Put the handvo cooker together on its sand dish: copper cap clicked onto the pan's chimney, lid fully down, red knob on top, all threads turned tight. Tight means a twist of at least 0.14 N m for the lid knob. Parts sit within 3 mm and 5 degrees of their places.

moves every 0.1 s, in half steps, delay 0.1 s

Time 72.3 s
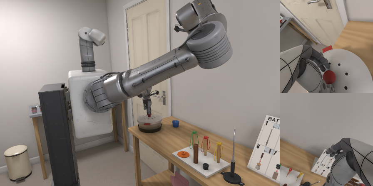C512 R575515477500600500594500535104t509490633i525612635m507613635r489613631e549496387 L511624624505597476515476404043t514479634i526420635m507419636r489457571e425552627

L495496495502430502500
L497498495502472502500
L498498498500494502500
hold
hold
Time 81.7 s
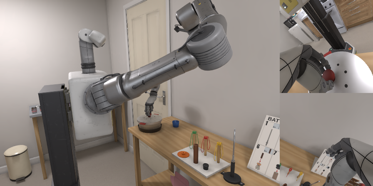C512 R575515477500600500594500535104t509490633i525612635m507613635r489613631e548497387 L511624623500600500543500591025t515469633i525427634m506428634r489454560e445552625

Lt500473490
Lt500473490
Lt500473491
Lt500473490
Lt499479493i498511497m500511496
Lt500493498i499504499m500504499
L498498498500498500500t500501500i500499500m500499500
hold
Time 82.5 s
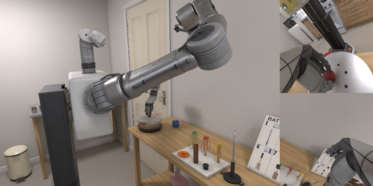C512 R575515477500600500594500535104t509490633i525612635m507613635r489613631e548497387 L511624623500600500543500590026t515470633i525427634m506428635r489454560e445552625

Li500499500m500499500
Lt500500499i500499500
L498494498t500502500i500497500m500497500
L495470495t499508500i500492500m500493500r500501503
L487442490t498511501i500489501m501489500r500501506
L476420484t498512501i500488501m501488501r500501506
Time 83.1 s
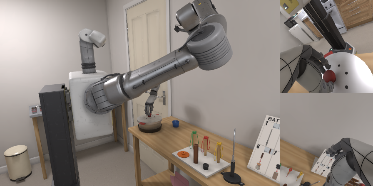C512 R575515477500600500594500535104t509490633i525612635m507613635r489613631e548497387 L511623623500600500542500591033t515473633i526424635m506424635r489454560e444551626

L467410479r500501506
L459408475t499505500i500497500m500496500r500501505
L458412473r500501504
L464426474t500501500i500501500e467450501
L471446479e478464501
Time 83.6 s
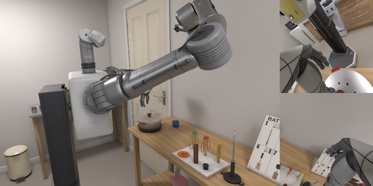C512 R575515477500600500594500535104t509490633i525612635m507613635r489613631e548497387 L503599618500600501542499591060t512487634i526411636m507411635r489456570e432538628

L482470487
hold
hold
hold
hold
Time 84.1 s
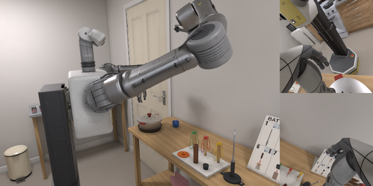C512 R575515477500600500594500535104t509490633i525612635m507613635r489613631e549496387 L499592616500600500542500591060t512487634i526411636m507411635r489456571e428533628

hold
hold
hold
hold
hold
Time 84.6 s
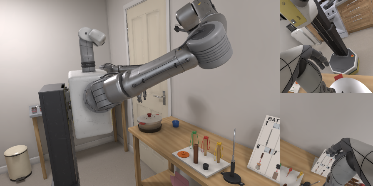C512 R575515477500600500594500535104t509490633i525612635m507613635r489613631e549496387 L499592615500600500542500591060t512487634i526411636m507411635r489456571e428533628

hold
hold
hold
hold
hold
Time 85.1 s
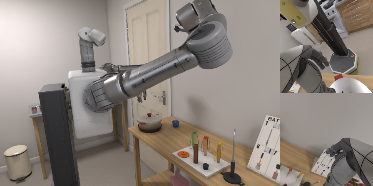C512 R575515477500600500594500535104t509490633i525612635m507613635r489613631e549496387 L499592616500600500542500591060t512487634i526411636m507411635r489456571e428533628

done
